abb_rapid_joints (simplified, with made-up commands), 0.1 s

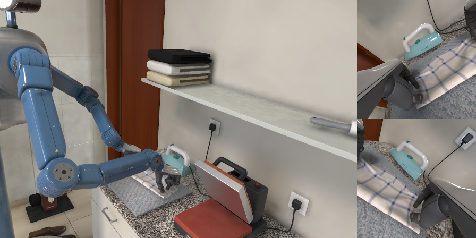R joints -9 46 -6 100 42 -44 3, 614 -489 35, 6 1 -100, 99 16 6, 6, tips 21 46 177, 22 86 178, 9 62 106, -14 57 94, -31 55 85. L joints 56 -3 -106 86 -163 90 -69, 566 -219 35, 6 1 -100, -99 -15 -6, 7, tips 21 -46 176, 22 -86 178, 9 -62 106, -14 -57 94, -30 -55 85. Torso joints 653. Camera -137 -1450 862, 61 72 -33, 78 -62 7
T_ROB_R: MoveAbsJ [-9.2,46.4,-5.5,100.4,42.5,-43.7,3.3], v10, fine, tool0;
T_ROB_R: g_MoveTo 6.4;
T_ROB_R: Set_thumb [21.2,46.2,176.7];
T_ROB_R: Set_index [22.0,85.7,178.2];
T_ROB_R: Set_middle [8.9,62.0,105.8];
T_ROB_R: Set_ring [-14.1,56.7,94.1];
T_ROB_R: Set_little [-30.7,55.0,84.9];
T_ROB_L: MoveAbsJ [55.5,-2.7,-105.9,85.7,-163.0,89.5,-68.6], v10, fine, tool0;
T_ROB_L: g_MoveTo 6.5;
T_ROB_L: Set_thumb [20.7,-46.1,176.1];
T_ROB_L: Set_index [22.1,-85.6,177.7];
T_ROB_L: Set_middle [8.9,-62.2,105.8];
T_ROB_L: Set_ring [-14.1,-57.0,93.6];
T_ROB_L: Set_little [-30.3,-55.3,84.6];
Set_torso [652.9];

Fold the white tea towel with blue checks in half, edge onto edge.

T_ROB_R: MoveAbsJ [-8.5,46.2,-6.0,100.0,42.0,-44.1,3.2], v30, fine, tool0;
T_ROB_R: g_MoveTo 16.0;
T_ROB_R: Set_thumb [21.7,37.1,177.2];
T_ROB_R: Set_index [21.5,89.5,178.2];
T_ROB_R: Set_middle [8.8,61.9,105.8];
T_ROB_R: Set_ring [-14.3,56.7,94.3];
T_ROB_R: Set_little [-30.2,55.1,85.1];
T_ROB_L: MoveAbsJ [54.7,-2.2,-104.8,85.5,-163.9,89.1,-69.6], v50, fine, tool0;
T_ROB_L: g_MoveTo 14.1;
T_ROB_L: Set_thumb [21.8,-39.1,176.1];
T_ROB_L: Set_index [21.6,-89.7,177.7];
T_ROB_L: Set_middle [8.8,-62.2,105.3];
T_ROB_L: Set_ring [-14.0,-56.9,94.0];
T_ROB_L: Set_little [-29.9,-55.3,84.9];
